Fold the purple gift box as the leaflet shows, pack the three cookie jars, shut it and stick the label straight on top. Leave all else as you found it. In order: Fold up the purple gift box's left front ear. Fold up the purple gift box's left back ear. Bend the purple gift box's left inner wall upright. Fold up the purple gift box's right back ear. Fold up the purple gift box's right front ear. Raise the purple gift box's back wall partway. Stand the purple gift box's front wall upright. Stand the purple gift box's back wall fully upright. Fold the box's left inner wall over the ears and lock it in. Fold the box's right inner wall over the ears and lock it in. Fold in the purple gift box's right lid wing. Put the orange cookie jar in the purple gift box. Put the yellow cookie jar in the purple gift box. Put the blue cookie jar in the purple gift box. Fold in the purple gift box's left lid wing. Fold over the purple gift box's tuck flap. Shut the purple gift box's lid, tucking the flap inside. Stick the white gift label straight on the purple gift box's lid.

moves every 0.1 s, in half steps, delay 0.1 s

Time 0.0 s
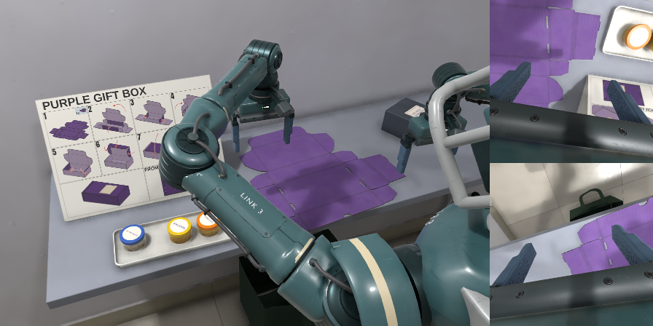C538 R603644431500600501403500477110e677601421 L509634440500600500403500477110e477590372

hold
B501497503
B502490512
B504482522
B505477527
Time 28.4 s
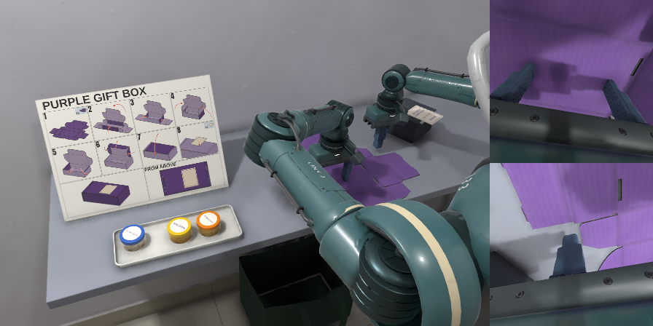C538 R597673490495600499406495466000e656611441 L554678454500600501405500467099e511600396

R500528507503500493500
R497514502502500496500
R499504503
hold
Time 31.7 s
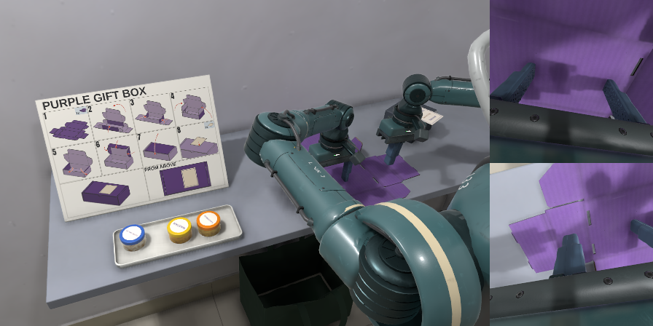C538 R598666461489599499406489467000e675610438 L554678454500600500405500467099e511600396

R553540460502500492500
R535546474502500492500
R519542488502500492500
R508532498500500493500
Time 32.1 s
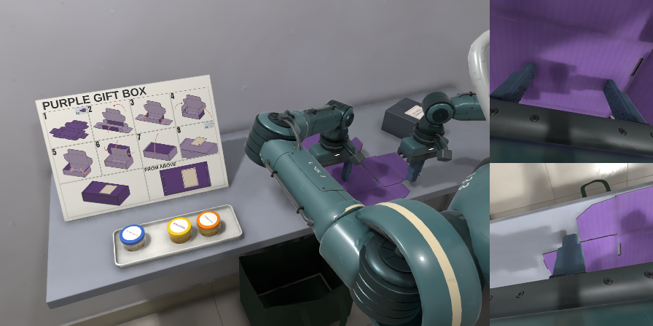C538 R609674452495600501406496467000e685612433 L554678454500600500405500467099e511600396

R501518502500500496500
hold
hold
R491504501
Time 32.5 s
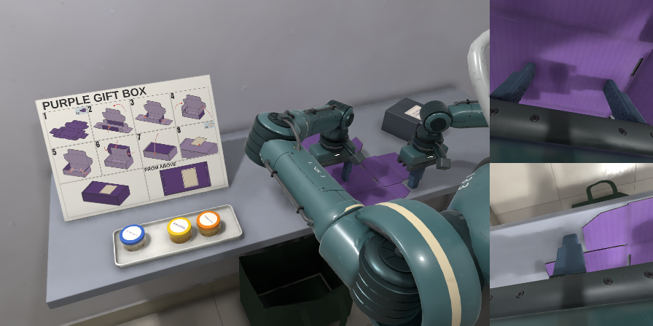C538 R611677451498600501406499467000e684613434 L554678454500600501405500467099e511600396

R485504498e485496507
R482504497
R483502496
R487496498500500500500
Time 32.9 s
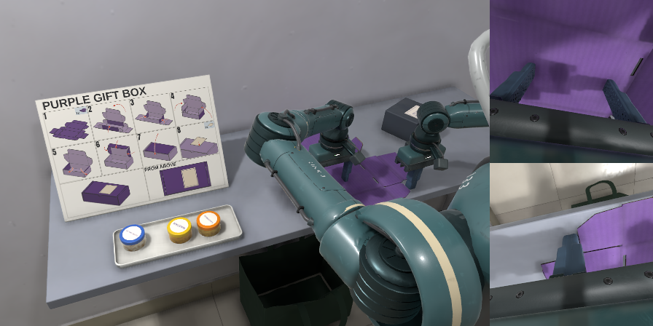C538 R609677450499600501406499467000e682613435 L554678454500600500405500467099e511600396

R490488499
R487476498
R483468496498500504500
R472462493495500515500
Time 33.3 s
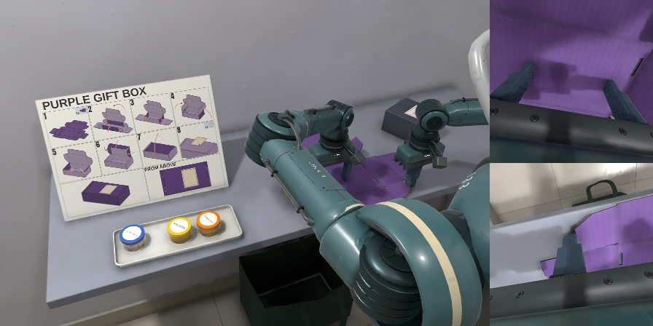C538 R608675450500600502406500467000e681612435 L554678454500600500405500467099e511600396

R460462489489498528500
R442472482487498536500
R430492477489500535500
R431510479491500524500
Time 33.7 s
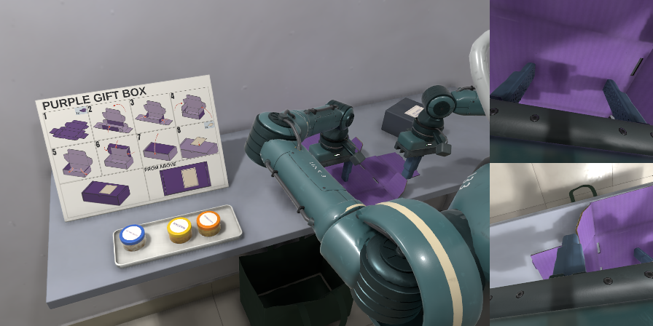C538 R601666447484599496407483467000e683611434 L554678454500600501405500467099e511600396

R442520482494500513500e473514510
R452532487499500503500
R467536492503500493500
R479532496502500492500
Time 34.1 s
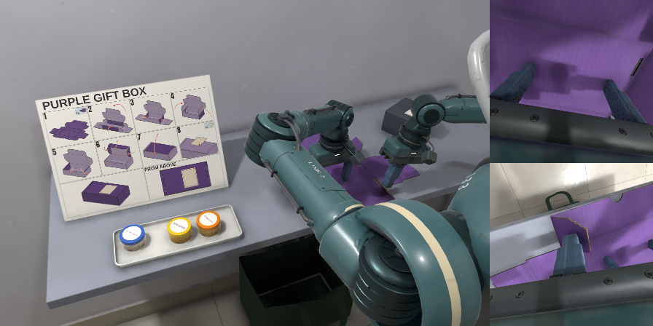C538 R588670443473596492410472468000e677615436 L554678454500600500405500467099e511600396

R489518502503498493500
R499496517506486494500
R504474533509474495500
R509462549511468495500
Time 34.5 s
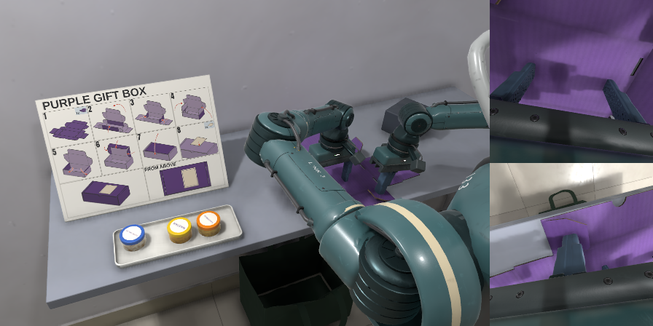C538 R585673443479598494410478463000e671615438 L554678454500600500405500467099e511600396

R514460557513466494500
R521464560510468494500
R524470562510468494500
R525474564513468494500
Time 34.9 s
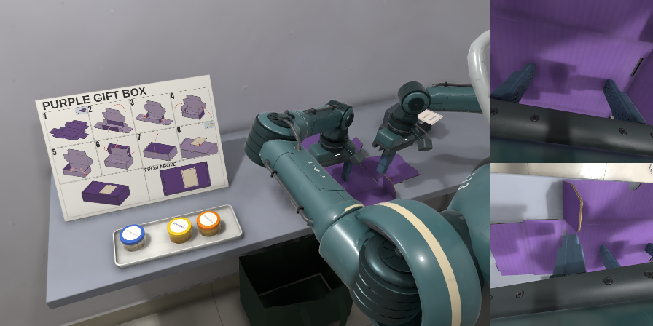C538 R588665454484599498421486440000e671610439 L554678454500600500405500467099e511600396

R520476567513468494500e497478502
R508480570510468494500e480480505
R495484571510466494500e469482507
R483488572513466494500
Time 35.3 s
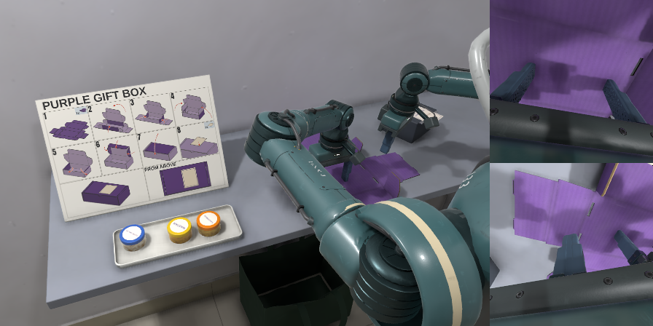C538 R593659469488599504438496422000e669606439 L554678454500600500405500467099e511599396

R475488570513468494500
R468488567513468494500
R465492566513466494500
R460500565513466494500
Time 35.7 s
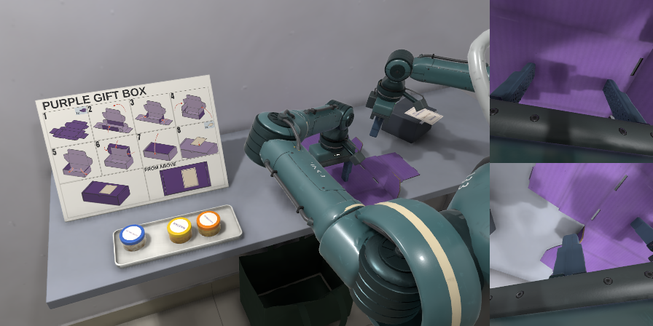C538 R588656483491599511459506409000e658603441 L554678454500600500405500467099e511600396

R460512560513468494500
R463528546511468495500
R466542533513468494500
R476544515513468494500
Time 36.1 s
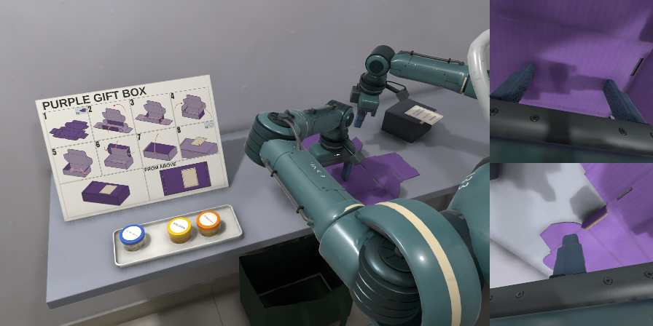C538 R579658495492598517484516403000e644604441 L554678454500600500405500467099e511600396

R486536504511470495500
R494520501507480496500
Re500496500
R498504501
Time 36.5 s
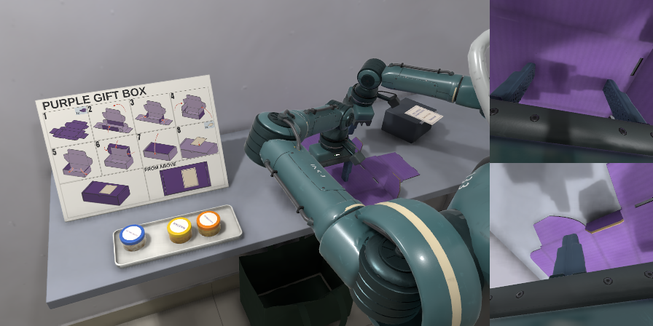C538 R576664497491597524505524403000e641608440 L554678454500600500405500467099e511600396

hold
hold
hold
R500504504
R499506506
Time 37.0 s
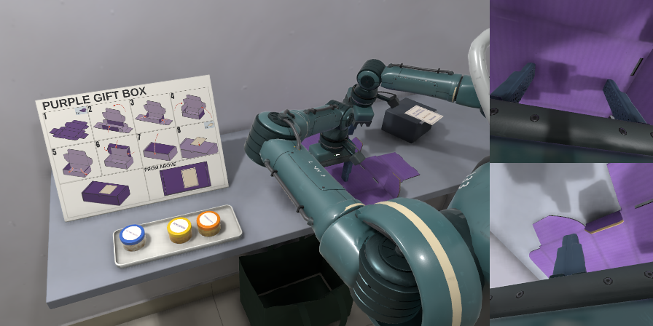C538 R576664497491597524505524403000e641607440 L554678454500600500405500467099e511599396

hold
R499504503
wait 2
R507504484503486498500 L500524500498500501500
R515506467507470496500 L500528500
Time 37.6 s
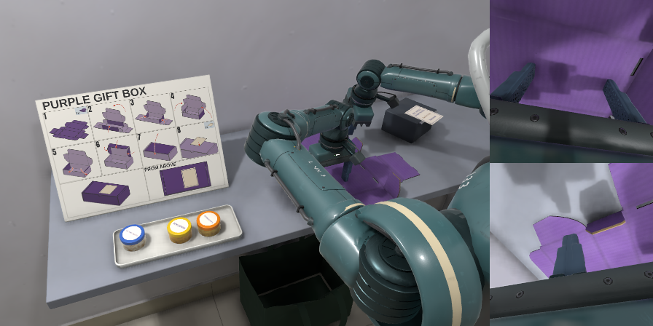C538 R576665497491597524505524403000e641607440 L554678454500600500405500467099e511599396

R514500470506464494500 L500532500499500503500
R509492480507468493500 L500534500499500506500
R508490474510480496500
R511488465513492502500e547484499 Le509514504
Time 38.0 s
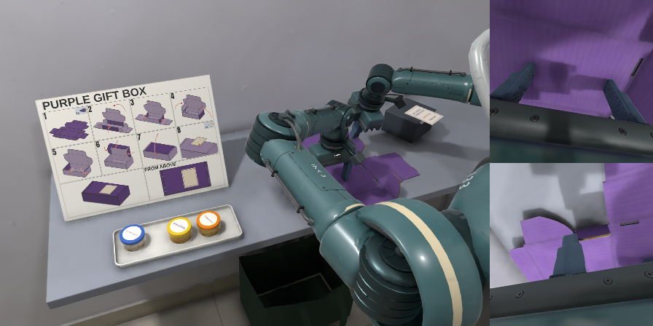C538 R578663491489595528528530409000e651606441 L554678454499600501405500467099e512600397

R517494455509498504500e548486498
R518500449505500504500e543494497
R517512452e536498497
R518520456
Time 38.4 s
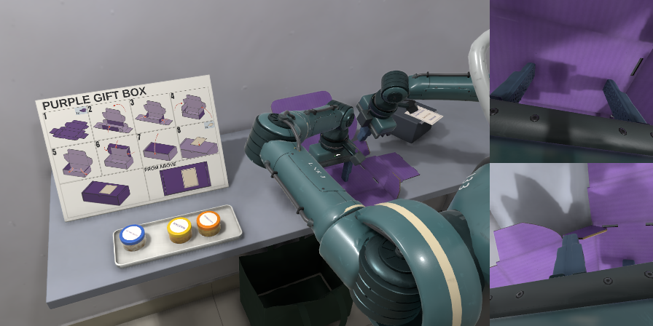C538 R581660482485592537531540413000e661603441 L554678454499600501405500467099e511600396

R515528460496500498500
R512532467
R510532478
R506524487
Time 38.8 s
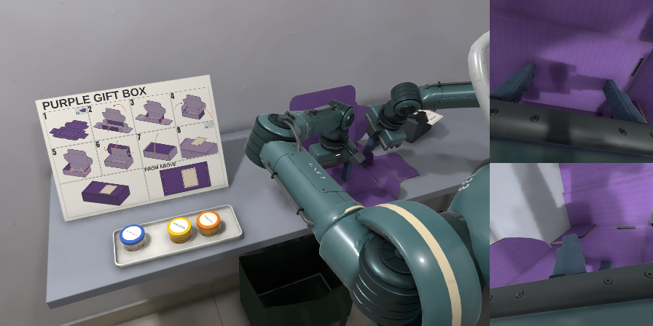C538 R584663473485592537531540414000e666604440 L554678454499600501405500467099e511600396

R505494490496502498500
R506462487494502499540
R507446477494500499540
R512452462496500498540
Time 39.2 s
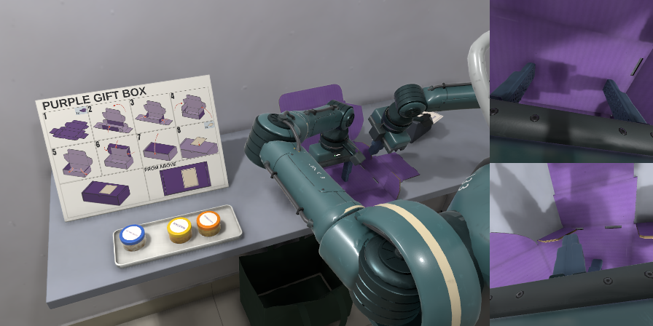C538 R586660469486592536530539413001e668603440 L554678454499600501405500467099e511600396

R517468452497500499540
R520482445497500499540
R523498441496500498540e520492495
R522510440494500499539e520494495
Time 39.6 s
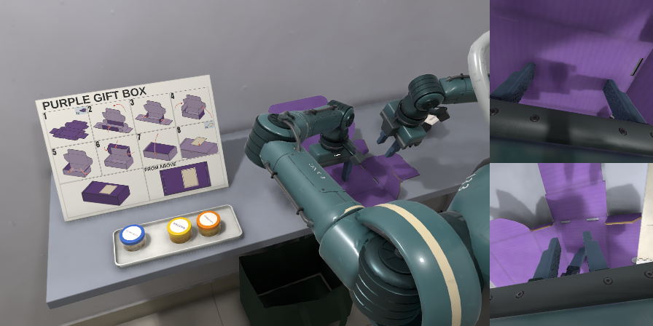C538 R590651458486593534531537412037e672599438 L554678454499600501405500467099e511600396

R519528446
R516546457
R509558473496500498500
R504562488
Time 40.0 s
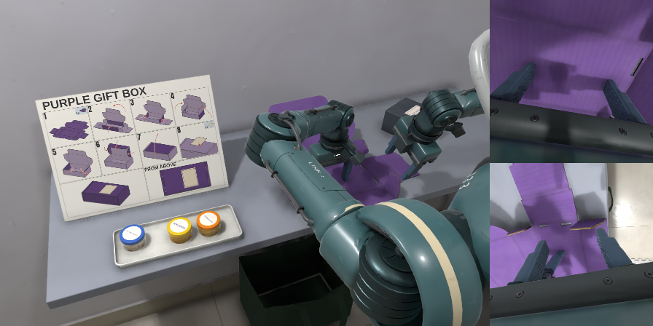C538 R594656445487594533531535412073e676600438 L554678454499600501405500467099e511600396

R502554499494500499500
R500540504
R494520518
R492502529
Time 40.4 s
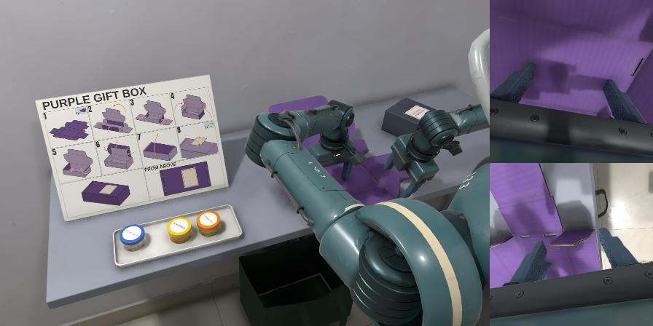C538 R595667443488595530531533411076e675606438 L554678454499600501405500467099e511600396

R492490529
R491484524
R490478530497500499500
R487476541
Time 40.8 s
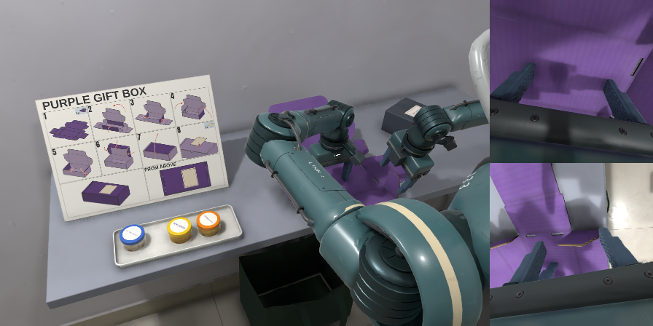C538 R593665447488595529532532411077e674605438 L554678454499600501405500467099e511600396

R485480552497502499500
R484488557e483486503 Le510514505
R488498542
R496506524503500501500
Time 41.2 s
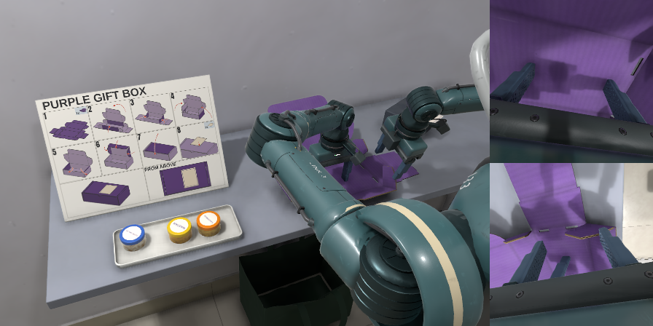C538 R590660455489596526532528409077e671602439 L554678454499600501406500467099e512600397

hold
hold
R495512522494500499500
R492512533487498494500
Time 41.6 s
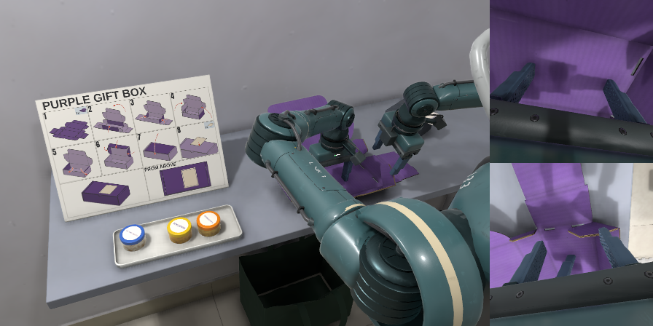C538 R590659456489596526532528409077e671601439 L554678454499600501406500467099e512600397

R489514540
R487518541
R489524540 L499526498
R490528537 L499516498498502504460
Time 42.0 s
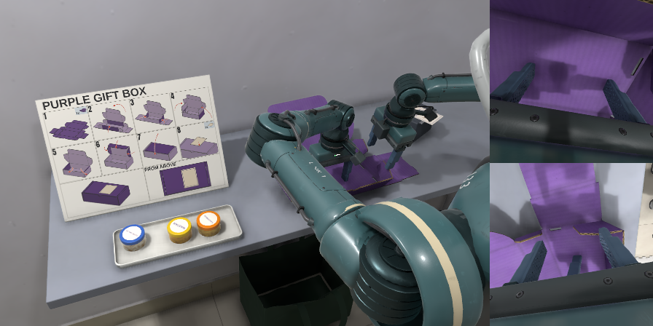C538 R588659462492598519533520408076e666601440 L554678454499600501406500467099e512600397

R494528525500500500500 L497492499501500506460
L496464500509500506460
L489434505513500506460e482450485
L481424507513500506460e482444483
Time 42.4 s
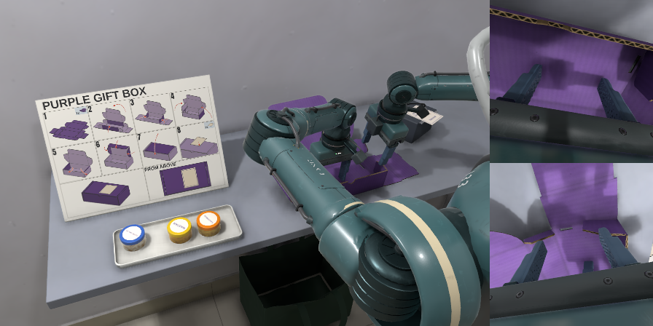C538 R586661468491598518533520408076e664603440 L554674454497600504406499467077e510597396

L469432514513500506460e479454480
L457442522514500503460e475462478
L446456526514500503460e472476477
L434472531514500503460
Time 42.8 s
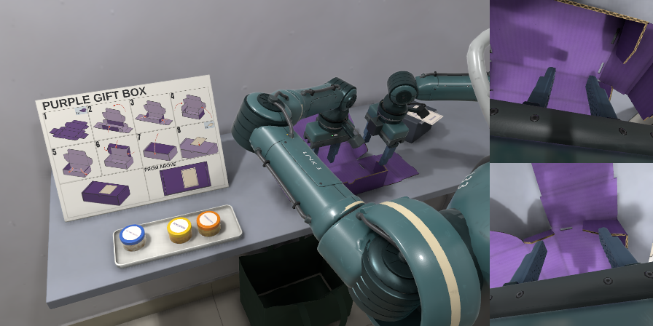C538 R586661468491598518533520408076e664603440 L547659457493599515406499467041e505587391

L428488532512500504500
L430500531512498504500
L439516531514498503500
L450526526514500503500
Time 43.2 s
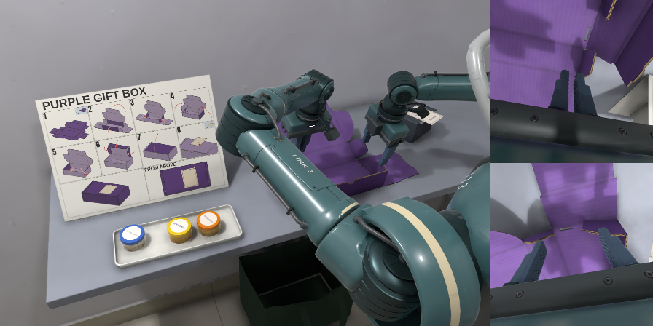C538 R586661468491598518533520408076e664603440 L532655463490596524406499466005e499586387

L467530518515500505500
L485530507514500503500
L500522493508500502500e491500494
L506510482e493492493
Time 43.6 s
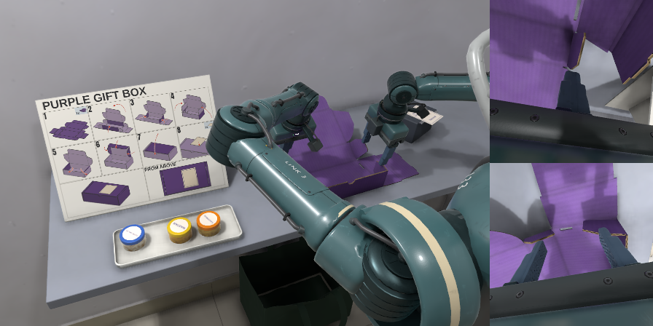C538 R586661468491598518533520408076e664603440 L524661467488593535406500466000e495590385

L514504473e492490491
L518508465e492490491
L524514462
L525520464
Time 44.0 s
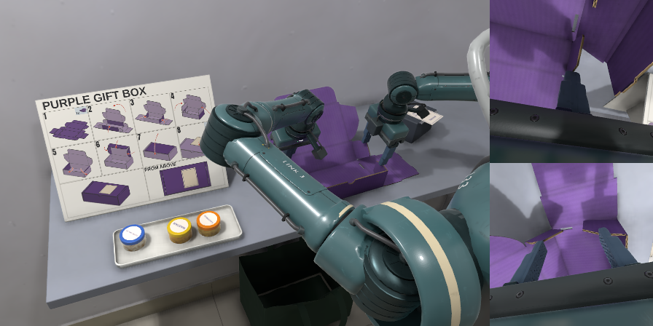C538 R586661468491598518533520408076e664603440 L527661462487592537406501466000e493587383

L524526466
R504520500501500497495 L519530470
R503524498490500495500 L512526478
R503528498480500491500 L504518488
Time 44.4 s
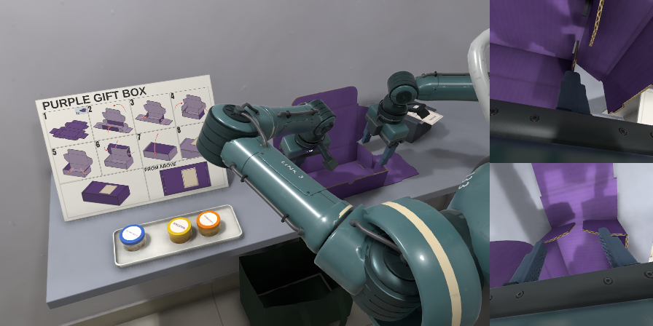C538 R586661467492598518533520408073e663603440 L532663454487592537406500466000e492587382

R502530499476500491500
R503532498476500491500 L501510497
R502528496487498494500 L499490494
L496466490496500498500
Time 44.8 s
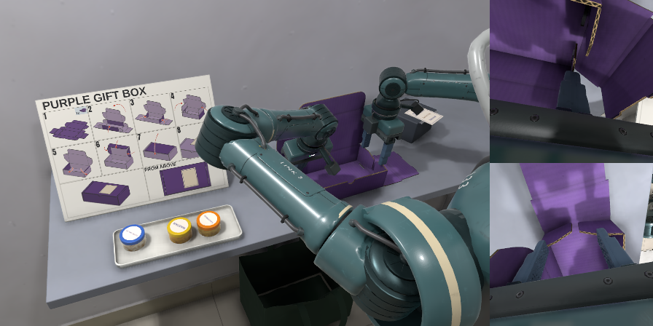C538 R586663467497600501534501406070e658605441 L532664453487592537406501466000e492587381

R502524496499500498500 L492438486494502487500
L483426480491504475500e460478447
Re500502500 L471428476490506469500
L459440471492506468540
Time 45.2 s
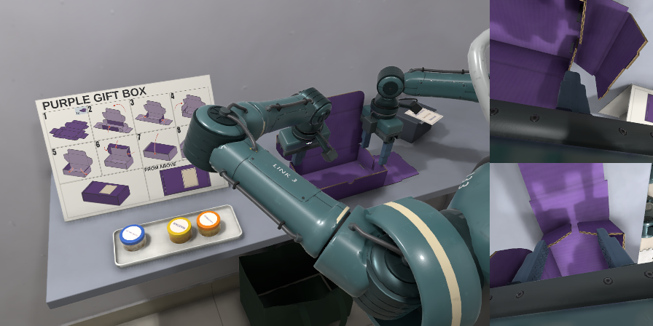C538 R586663467498600500534501406071e657605441 L530653449497594533406509467000e486583374

L442464467490504469540
L430492466490504469540
L432522469490506469540
L439548474490506469540
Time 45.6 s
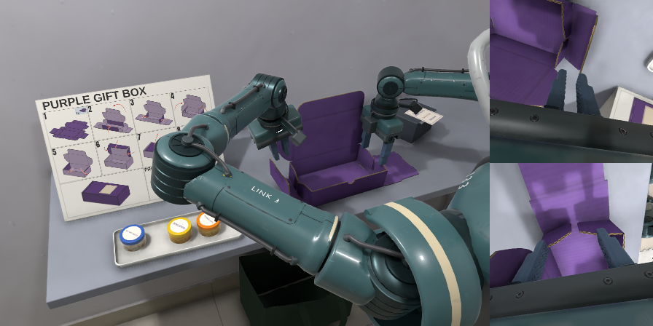C538 R586663467498600500534501406071e657604441 L518644442522594527409529470020e475587359

L457562484490506469536
L476560491491506470500
L489538497494502483500
hold
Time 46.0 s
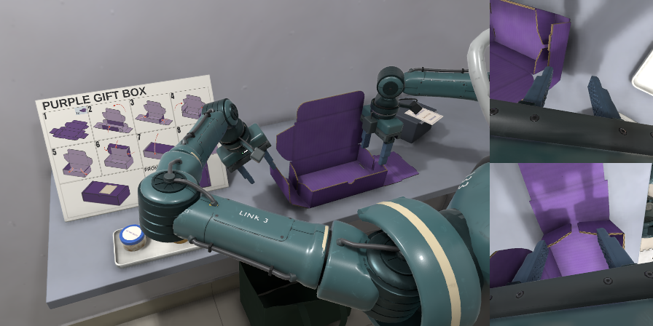C538 R586663467498600500534501406071e657604441 L509655437545587519418548471056e471598353

L499502503500500500500
L499502503
hold
L502506503
L512526504499500498503e504502510
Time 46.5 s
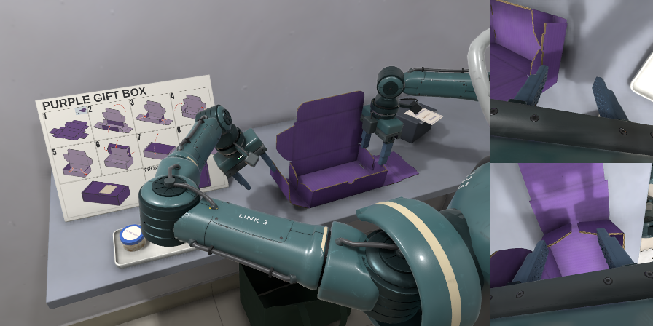C538 R586663467498600500534501406071e657604441 L508657437547586518419550470065e471599353

R502524496 L523546507501500497500
L543542516502500496500
L561530523501500494500
L571516527
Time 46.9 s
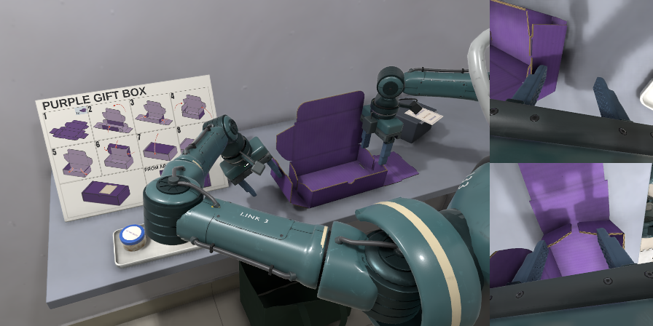C538 R586663467498600500534501406071e657604441 L514664438548585519420552471068e473601356

L570506525501500497487
Re500508500 L564494524501500494500e518494533
L556488522501500497476
L547490518496502509500
